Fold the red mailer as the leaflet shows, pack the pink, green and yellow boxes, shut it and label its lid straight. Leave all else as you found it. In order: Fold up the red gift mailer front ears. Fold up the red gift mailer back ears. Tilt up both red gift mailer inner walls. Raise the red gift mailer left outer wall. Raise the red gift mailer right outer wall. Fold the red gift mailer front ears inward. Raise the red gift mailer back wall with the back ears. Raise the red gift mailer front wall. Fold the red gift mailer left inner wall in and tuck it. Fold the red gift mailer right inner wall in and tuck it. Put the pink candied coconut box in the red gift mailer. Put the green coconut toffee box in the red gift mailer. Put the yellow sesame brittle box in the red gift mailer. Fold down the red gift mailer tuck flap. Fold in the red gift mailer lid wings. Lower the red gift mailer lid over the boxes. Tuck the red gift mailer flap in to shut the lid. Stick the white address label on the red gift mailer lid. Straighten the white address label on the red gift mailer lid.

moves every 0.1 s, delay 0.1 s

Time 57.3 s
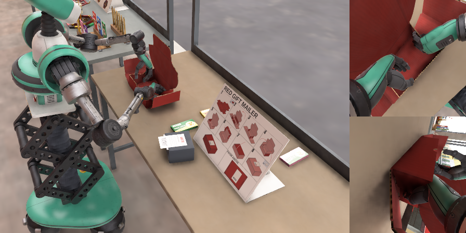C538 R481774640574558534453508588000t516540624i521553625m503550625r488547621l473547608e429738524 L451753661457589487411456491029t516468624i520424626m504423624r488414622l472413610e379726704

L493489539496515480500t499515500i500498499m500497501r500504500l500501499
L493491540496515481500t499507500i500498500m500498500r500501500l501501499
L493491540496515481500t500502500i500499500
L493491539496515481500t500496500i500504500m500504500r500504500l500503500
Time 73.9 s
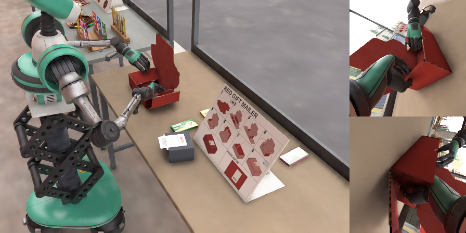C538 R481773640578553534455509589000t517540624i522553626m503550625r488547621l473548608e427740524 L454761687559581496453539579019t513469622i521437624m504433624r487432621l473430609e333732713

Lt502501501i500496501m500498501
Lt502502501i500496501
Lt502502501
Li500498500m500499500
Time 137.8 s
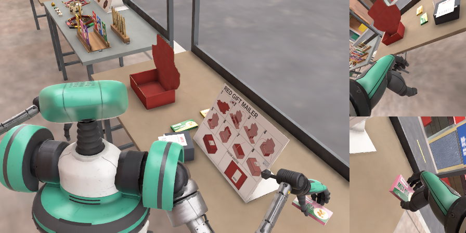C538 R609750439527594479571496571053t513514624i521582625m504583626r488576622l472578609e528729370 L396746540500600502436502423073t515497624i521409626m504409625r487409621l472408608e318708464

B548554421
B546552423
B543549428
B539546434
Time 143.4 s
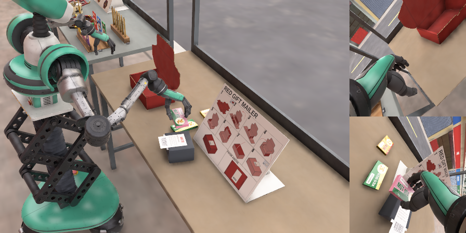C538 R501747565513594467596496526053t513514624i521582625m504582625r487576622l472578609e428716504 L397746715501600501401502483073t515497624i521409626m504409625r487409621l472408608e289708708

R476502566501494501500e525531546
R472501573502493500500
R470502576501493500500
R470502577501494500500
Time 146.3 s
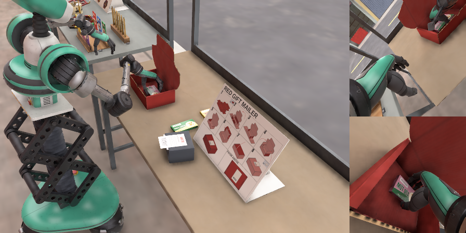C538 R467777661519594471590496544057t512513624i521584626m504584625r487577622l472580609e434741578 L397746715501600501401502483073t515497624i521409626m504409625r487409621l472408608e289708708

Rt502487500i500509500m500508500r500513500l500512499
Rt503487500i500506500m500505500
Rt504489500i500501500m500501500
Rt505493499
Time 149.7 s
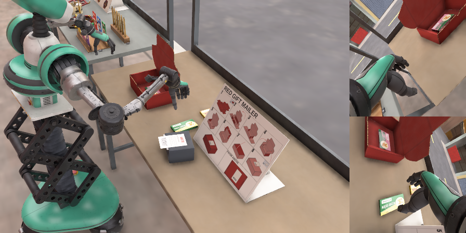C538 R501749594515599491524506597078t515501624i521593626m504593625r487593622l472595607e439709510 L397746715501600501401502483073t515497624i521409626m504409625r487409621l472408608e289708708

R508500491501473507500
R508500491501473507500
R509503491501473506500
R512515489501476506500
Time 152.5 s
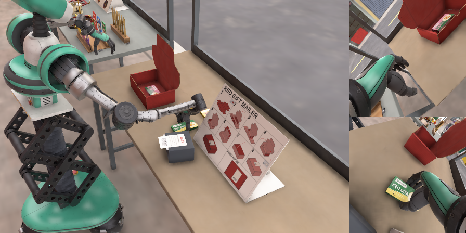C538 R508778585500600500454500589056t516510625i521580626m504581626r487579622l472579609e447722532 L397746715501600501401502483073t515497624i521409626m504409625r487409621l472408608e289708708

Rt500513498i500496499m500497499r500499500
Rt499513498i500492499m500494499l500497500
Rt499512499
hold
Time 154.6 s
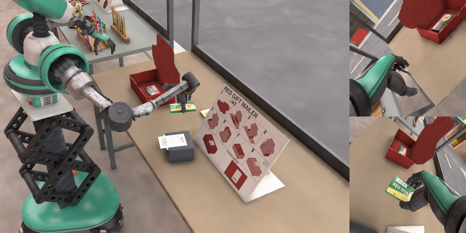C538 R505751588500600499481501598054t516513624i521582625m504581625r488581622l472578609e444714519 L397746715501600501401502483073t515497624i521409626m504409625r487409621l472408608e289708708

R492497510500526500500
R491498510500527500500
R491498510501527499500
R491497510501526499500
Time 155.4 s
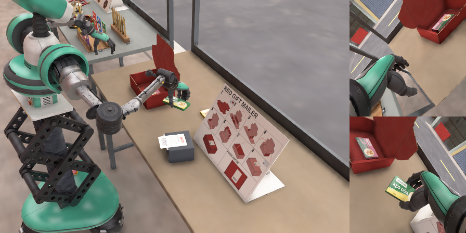C538 R498749596500600500557500582054t516513624i521582625m504581625r488581622l472578609e437705507 L397746715501600501401502483073t515497624i521409626m504409625r487409621l472408608e289708708

R491498510501527500500
R488498517500526500500
R484499528500523500500
R478500544500515500500
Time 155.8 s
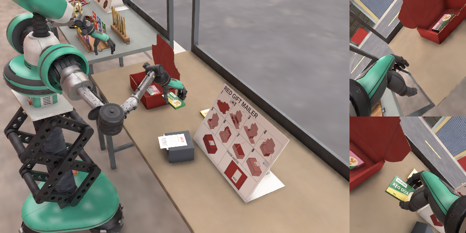C538 R494749601500600500584500555054t516513624i521582625m504581625r488581622l472578609e439710510 L397746715501600501401502483073t515497624i521409626m504409625r487409621l472408608e289708708

R472501557500507500500
R469501565
R469501566
R470501565
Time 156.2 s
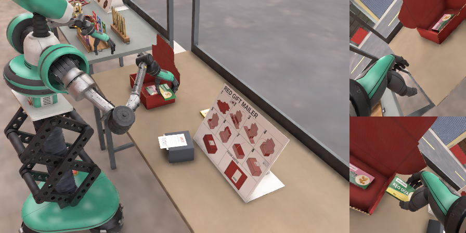C538 R486749619500600500591500542054t516513624i521582625m504581625r488581622l472578609e444726532 L397746715501600501401501483073t515497624i521409626m504409625r487409621l472408608e289708708

R470501564
R470501564
R471501560e496502558
R481500539
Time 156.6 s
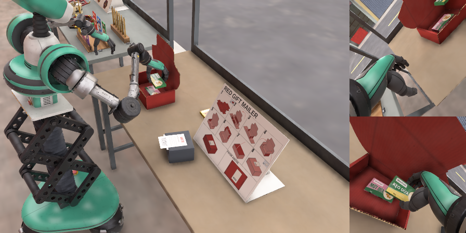C538 R472750650500600500590500543054t516513624i521582625m504581625r488581622l472578609e446733559 L397746715501600501401501483073t515497624i521409626m504409625r487409621l472408608e289708708

R493500515
R500500500
R501500497501500500500
R500503499
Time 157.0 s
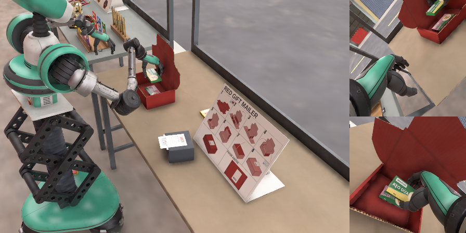C538 R467750660500600500590500543054t516513624i521582625m504581625r488581622l472578609e445733569 L397746715501600501401502483073t515497624i521409626m504409625r487409621l472408608e289708708

R499518500
R499535500
R499544499
R500543499
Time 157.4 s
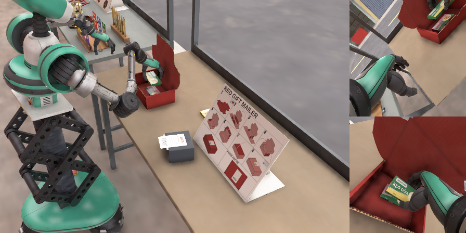C538 R467757660500600500590500543054t516513624i521582625m504581625r488581622l472578609e443735567 L397746715501600501401502483073t515497624i521409626m504409625r487409621l472408608e289708708

R500533499
R499522500t499514498i500494500m501495500r499498499
R500512500
R500507500500501500500t499510499i500495500m500496500
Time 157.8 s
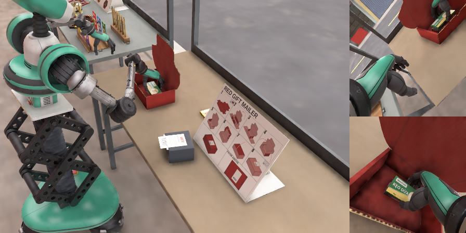C538 R467771660500600500590500543054t515513624i521582625m504581625r488581622l472578609e440739564 L397746715501600501401502483073t515497624i521409626m504409625r487409621l472408608e289708708

Rt500503500i500498500m500499500r501499500
Rt500499500i500501500m499500500r501500501l500501500
Rt500499500m500501500r501502501l500502500
R499500500t500498500i500502500m500502500r500502500l500503500
Rt500498500i500503500m500503500r500503500l500503500
Rt500494500i500506500m500506500r500506500l500507500
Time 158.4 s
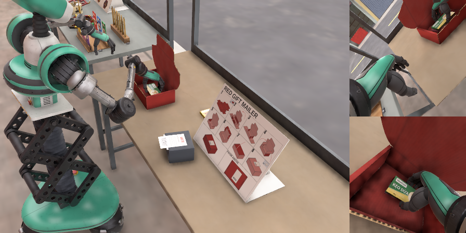C538 R467773660500600500591500542057t515511624i521583625m504583626r488583622l472579609e439739564 L397746715501600501401502483073t515497624i521409626m504409625r487409621l472408608e289708708

Rt500492500i500507500m500507500r500508500l500512499
Ri500505500
hold
Rt500499500
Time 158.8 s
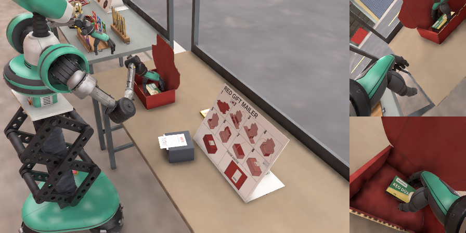C538 R467773660500600500591500542071t515504625i521590625m504590626r488590622l472591608e439739564 L397746715501600501401502483073t515497624i521409626m504409625r487409621l472408608e289708708

hold
hold
R500485500e507495501
R500471500e510491503
R500464500
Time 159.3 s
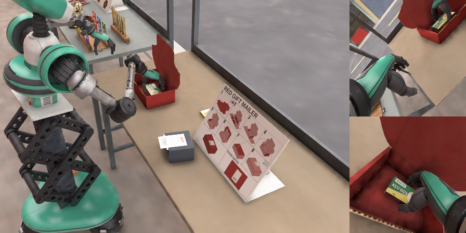C538 R467769660500600500591500542073t515503624i521591625m504591626r488591622l472592608e440739564 L397746715501600501401502483073t515497624i521409626m504409625r487409621l472408608e289708708

R500465499
R500463494
R503462485t500499500i500501500m500501500r500501500l500501499
R513474465
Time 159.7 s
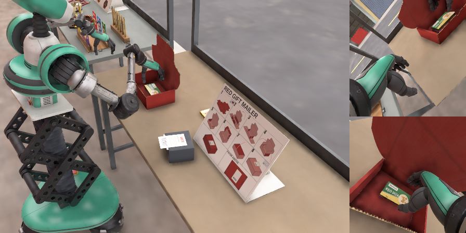C538 R467755658500600500591500542073t515503625i521591625m504591626r488591622l472592608e443735566 L397746715501600501401502483073t515497624i521409626m504409625r487409621l472408608e289708708

R523487447i500501500m500502500l500502499
R529495436t500499500i500501500r500501500e504490436
R529496434t500498500i500502500r500502500l499505498e500484433
R529496435e496479434
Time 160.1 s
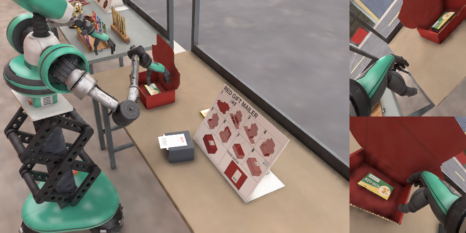C538 R476749636500600500591500542076t515502624i521592626m504592626r488592622l473591609e446732549 L397746715502600501401502483073t515497624i521409626m504409625r487409621l472408608e289708708

R531496437t500497500i500503500m500503500r500503500l499505498e492473437
R537497441
R543498446t500497500i500503500m500503500r500503500l500505498
R550501453500501500500t500497500i500503500m500504500r500504500l500505498
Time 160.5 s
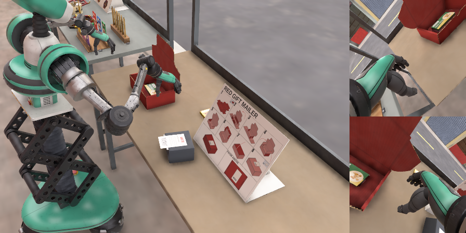C538 R490748611500600500591500542082t515499624i521595626m504595626r488595622l472594608e443721523 L397746715502600501401502483073t515497624i521409626m504409625r487409621l472408608e289708708

R556502462500502500500t500497500i500503500l500505498
R561506484t500496500i500504500m500504500r500504500l500504498
R564509506
R563513525t500497500i500503500m500504500r500503500l500503498
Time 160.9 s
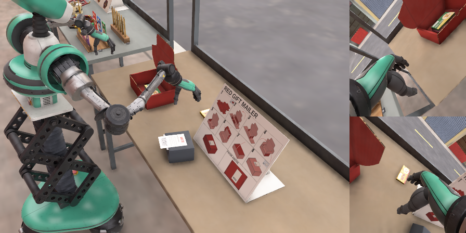C538 R513750599499600500591500541091t515494624i521600626m504599626r488600622l472599605e442716518 L397746715502600501401502483073t515497624i521409626m504409625r487409621l472408608e289708708

R562513533t500497500i500502500r500503500
R558513535t500497499i500502499m500504499r500503500l499504498
R554511533l499504498
R536507524t500499500m500501500
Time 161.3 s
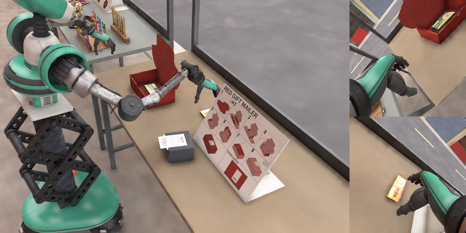C538 R538755611498600500591501541096t515491624i521601626m504603625r487603622l473600605e452721543 L397746715501600501401502483073t515497624i521409626m504409625r487409621l472408608e289708708

R515502513
hold
hold
hold
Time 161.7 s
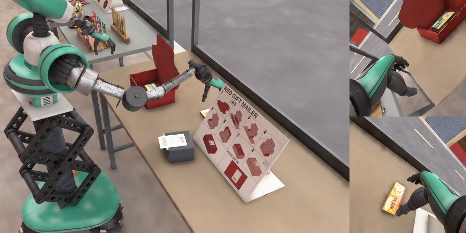C538 R545757615500600500591500541096t515490624i521599626m504604626r487604622l472603603e455718555 L397746715501600501401502483073t515497624i521409626m504409625r487409621l472408608e289708708

hold
hold
R500500501
hold
hold
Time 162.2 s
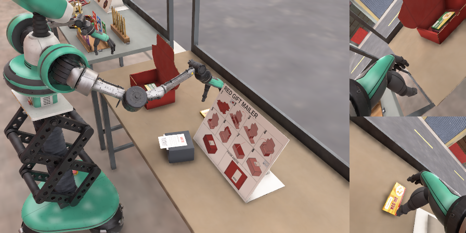C538 R545757616500600500591500541096t515490624i521599626m504604626r487604622l472603603e455718555 L397746715501600501401502483073t515497624i521409626m504409625r487409621l472408608e289708708

hold
Rt500498499i500508497m500501499
Rt500490496i500517493m500508497r500504498l500501499
Rt500481490i500523488m500515492r500509495l499507495
Rt501478487i500524485m500523486r500519489l499512492
Rt498483487i500518487m500516488r500520487l498519484
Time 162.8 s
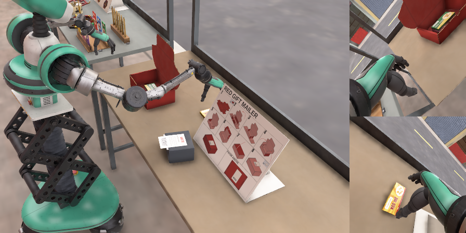C538 R545757616500600500591500541096t515482620i521610622m504611623r487607620l472604602e455718555 L397746715501600501401502483073t515497624i521409626m504409625r487409621l472408608e289708708

Rt499491492i500511489m500510492l499513488
Rt500496495m500506495r500509493l499508492
Rr500505496l499505494
R500501500t501502502i500497503m500499502r500499501l501500500
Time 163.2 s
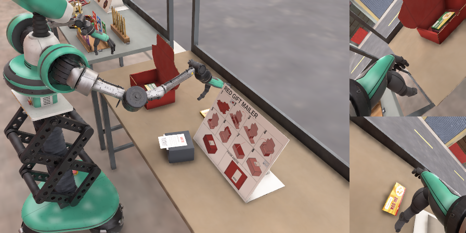C538 R545757616500600500591500541096t514465608i521629608m504628610r487627607l470621588e455718555 L397746715501600501401502483073t515497624i521409626m504409625r487409621l472408608e289708708

R500516500500501500500t500503502i500498501m500499500r500496503l501498502
R500536499t500505503i500497502m500498501
R500545499t500503503i500497503m500496503r500498502
R500540499t500502501i500498502m500499501r500497502l500500501
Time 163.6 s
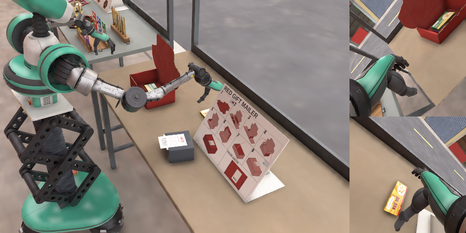C538 R545763616500600500592500540096t515467609i521627609m504628610r487626608l471620590e454720556 L397746715501600501401502483073t515497624i521409626m504409625r487409621l472408608e289708708

R500530500t500498499i500499501r500500501
R500523500t500502502i500497502m500497503r500498502
R500513500t500501501i500497502m500499501r500499501
R500505500t500499500i500498501
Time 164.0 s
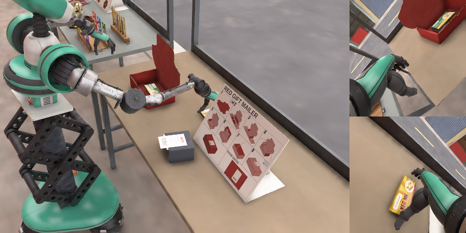C538 R545777616500600500592500540096t515468610i521625611m504626612r488625610l471619590e453723559 L397746715501600501401502483073t515497624i521409626m504409625r487409621l472408608e289708708

R500501500t500501500i500499500m500499500
Rt500503502i500498501m500498501r500495504l501496504
Ri500497502m500496503r500496503l501498502
Rt500507505i500492506m500492506r500491506l501494506
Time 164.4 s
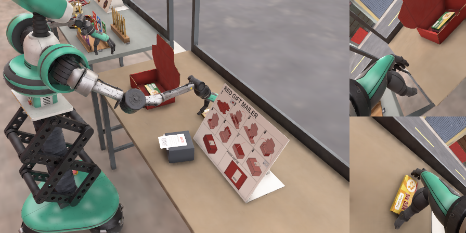C538 R545779616500600500592500540096t515470612i521622613m504624613r488622612l471618591e452723559 L397746715501600501401502483073t515497624i521409626m504409625r487409621l472408608e289708708

Rt500509506i500490507m500489508r500488507l500490508
Rt500508505i500490507m500489508l500490508
Rt500507504i500493505m500490506r500495503l500496503
Rt500500501i500498502m500495503r500501499l500497502
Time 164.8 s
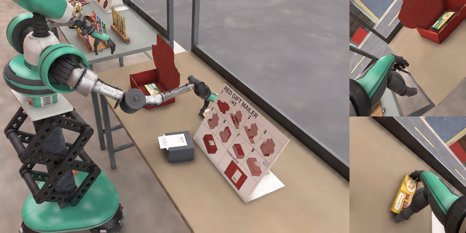C538 R545779616500600500592500540096t515478618i521613620m504614621r488611619l472608599e452723559 L397746715501600501401502483073t515497624i521409626m504409625r487409621l472408608e289708708

Rt499498498i500499500m500500499r500499500l500497502
Rt499503500i500496501m500500499
Rt500509502i500494501m500499499r500499500
Rt500510504m500497501r500499500
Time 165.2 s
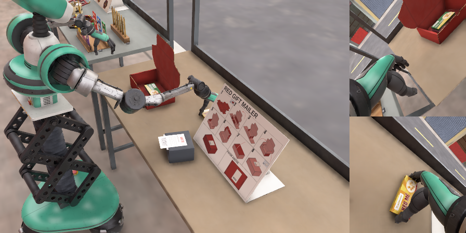C538 R545779616501600500592500540096t515477617i521611621m504611623r488611619l472604602e452723559 L397746715501600501401502483073t515497624i521409626m504409625r487409621l472408608e289708708

Rt500510504i500493503m500495502l500499501
Rt499508502m500494502
Rt499507501
Rt499506501i500491503
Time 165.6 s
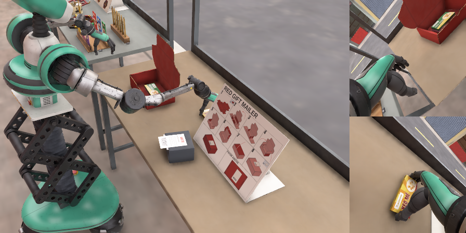C538 R545779615500600500592500540096t516481619i521612621m504612623r488612619l472603603e452723559 L397746715501600501401502483073t515497624i521409626m504409625r487409621l472408608e289708708

R500500500
hold
R499489499
R495463498
R488442493500498500500t497506502e504491471
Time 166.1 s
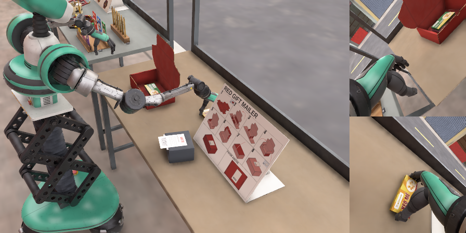C538 R545778616500600500592500540096t516481619i521612621m504611623r487612619l472603603e452723558 L397746715501600501401502483073t515497624i521409626m504409625r487409621l472408608e289708708

R473442484500494500500e499492455
R458455475500489501500
R447469468500485501500
R441480465500482501500
